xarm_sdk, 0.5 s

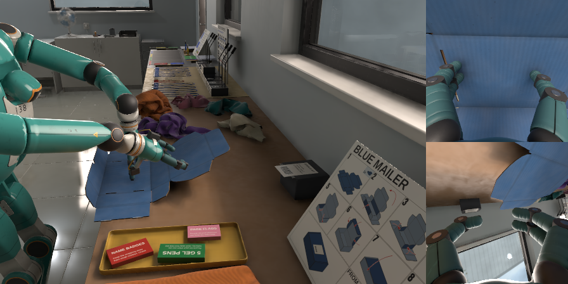R 609 -215 151, 70 49 -52, -49 86 15, 46, tips 0 -32 130, 12 31 131, -12 32 131. L 455 21 17, 1 0 -100, 0 -100 0, 119, tips 0 68 145, 12 -68 146, -12 -68 146. Base. Camera 584 -1135 576, 13 92 -38, 99 -14 0
right.set_servo_cartesian([608.8, -215.5, 151.1, 164.1, 57.6, -163.7])
right.set_gripper_position(311)
right.move_thumb(0.0, -32.0, 129.7)
right.move_index(11.5, 30.9, 130.6)
right.move_middle(-11.5, 31.6, 130.9)
left.set_servo_cartesian([454.6, 21.0, 17.4, 179.9, -0.3, 0.2])
left.set_gripper_position(801)
left.move_thumb(0.0, 68.0, 145.5)
left.move_index(11.5, -68.2, 146.2)
left.move_middle(-11.5, -67.8, 146.0)
base.move(0.0, 0.0, 0.0)

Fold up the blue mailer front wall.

right.set_servo_cartesian([631.3, -201.6, 169.9, 124.9, 60.7, -198.3])
right.set_gripper_position(308)
right.move_thumb(0.0, -31.9, 129.6)
right.move_index(11.5, 30.9, 131.0)
right.move_middle(-11.5, 31.4, 130.8)
left.set_servo_cartesian([451.6, 23.9, 2.8, 179.6, 0.4, 0.1])
left.set_gripper_position(702)
left.move_thumb(0.0, 60.1, 147.5)
left.move_index(11.5, -61.1, 148.3)
left.move_middle(-11.5, -60.7, 148.1)
base.move(0.1, 0.0, 0.0)
